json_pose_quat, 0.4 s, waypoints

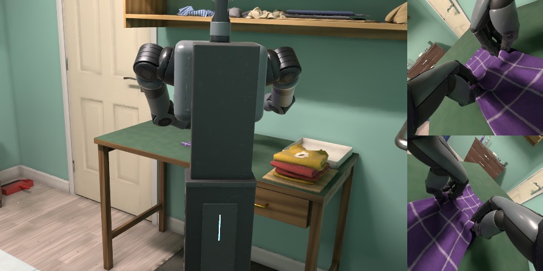R 676 -100 40, 3 5 -100, 35 93 6, 0, tips 16 46 121, 24 56 124, 6 55 124, -13 51 121. L 586 -30 17, 6 4 -100, -80 -59 -7, 0, tips 18 -46 118, 25 -60 122, 6 -61 122, -14 -63 121. Base. Camera -1264 132 637, 95 -7 -29, -6 -100 3
{"right": {"position": [0.676, -0.100, 0.040], "rotation": [0.009, 0.179, 0.983, 0.028], "gripper": 0.000, "thumb": [0.016, 0.046, 0.121], "index": [0.024, 0.056, 0.124], "middle": [0.006, 0.055, 0.124], "ring": [-0.013, 0.051, 0.121]}, "left": {"position": [0.586, -0.030, 0.017], "rotation": [0.031, -0.892, 0.450, -0.016], "gripper": 0.000, "thumb": [0.018, -0.046, 0.118], "index": [0.025, -0.060, 0.122], "middle": [0.006, -0.061, 0.122], "ring": [-0.014, -0.063, 0.121]}, "base": [0.000, 0.000, 0.000]}

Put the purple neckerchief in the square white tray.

{"right": {"position": [0.676, -0.101, 0.040], "thumb": [0.020, 0.067, 0.110], "index": [0.023, 0.040, 0.117], "middle": [0.006, 0.047, 0.120]}, "left": {"position": [0.587, -0.029, 0.017], "thumb": [0.018, -0.042, 0.120], "index": [0.025, -0.057, 0.123], "middle": [0.006, -0.059, 0.123], "ring": [-0.014, -0.058, 0.121]}}
